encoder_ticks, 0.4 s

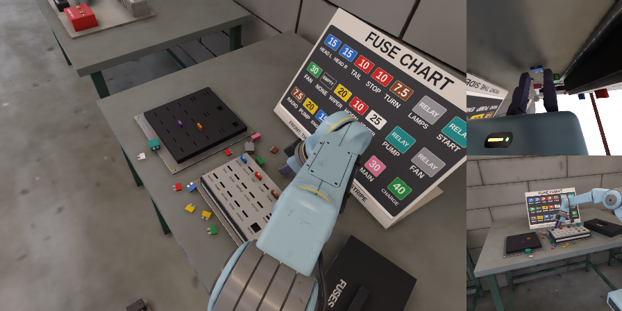R joints -23 41 3 65 3 84 -112, 601 339 18, -12 46 -88, -97 -24 1, 23. Torso joints 311. Base. Camera 253 67 585, 37 51 -78, 82 -57 2
1792,2514,2082,2785,2080,3008,774,23,311,0,0,2048

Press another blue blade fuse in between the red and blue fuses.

1793,2518,2084,2797,2088,2990,775,18,312,0,0,2048
